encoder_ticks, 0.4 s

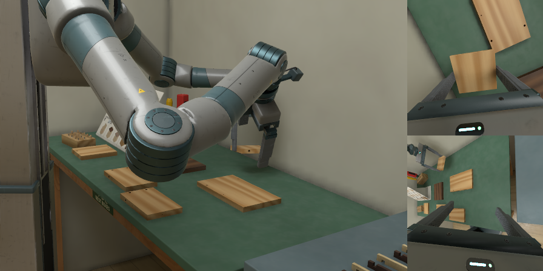R joints 36 50 -37 123 85 -80 42, 490 -164 296, 4 59 -80, 25 -79 -57, 128. L joints 34 47 -33 77 64 -89 -66, 599 460 104, 0 -17 -99, -98 -22 4, 119. Torso joints 879. Base. Camera 276 -1310 599, 8 97 -25, 100 -7 3
2459,2617,1624,3452,3015,1136,2520,128,2430,2587,1676,2928,2777,1040,1296,119,879,0,0,2048

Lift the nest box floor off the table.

2234,2564,1741,3372,3203,1374,2318,128,2404,2588,1711,3084,2939,1018,1118,109,879,0,0,2048
